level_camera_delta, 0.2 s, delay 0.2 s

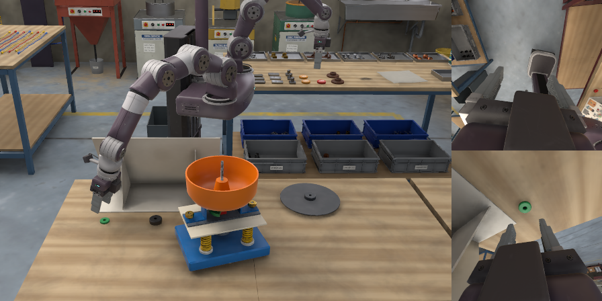R -395 845 1285, -28 95 10, -35 -1 -94, 52. L 426 581 2058, 0 100 0, -22 0 -97, 94. Base. Camera 914, 1 45 89, 100 -2 0

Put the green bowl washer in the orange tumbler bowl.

R499505500500499500500 L500500500 B500500500
